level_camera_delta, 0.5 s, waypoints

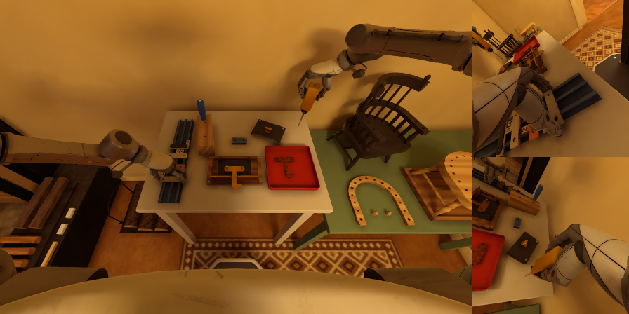R 290 457 609, 2 100 4, -90 0 43, 36, tips 14 23 134, 25 75 135, 7 75 135, -11 75 131. L -261 659 351, 2 100 0, -100 2 -1, 84, tips 10 0 134, 26 -100 136, 7 -100 136, -11 -43 67. Base. Head 0 55. Camera 680, 0 82 57, 100 0 0

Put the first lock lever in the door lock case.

R500499500500500500485t506539486i497477492m499488496r500495499 L511479503500500500485t500493500i500503500m500505500r500499494 B500500500
